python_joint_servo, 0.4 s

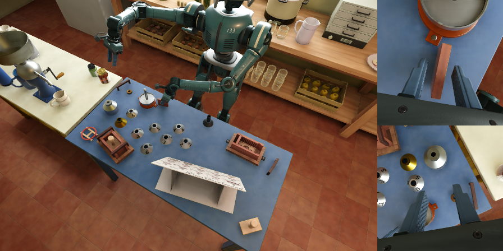R joints 102 68 -85 85 -100 86 33, 540 -465 319, 39 -11 -91, -29 -96 -1, 37. L joints 58 -10 -74 61 -123 67 -11, 467 -202 50, 10 -42 -90, -97 -23 0, 36. Torso joints 418. Base. Camera 1164 370 1152, -47 -26 -85, -48 88 0
right.servo_j([1.780, 1.194, -1.479, 1.490, -1.740, 1.509, 0.579])
right.gripper.move(0.037)
left.servo_j([1.015, -0.181, -1.286, 1.065, -2.145, 1.165, -0.198])
left.gripper.move(0.036)
torso.move(0.418)
base.move(0.000, 0.000, 0.000)

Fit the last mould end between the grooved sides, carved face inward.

left.servo_j([1.014, -0.182, -1.287, 1.065, -2.146, 1.164, -0.197])
left.gripper.move(0.007)
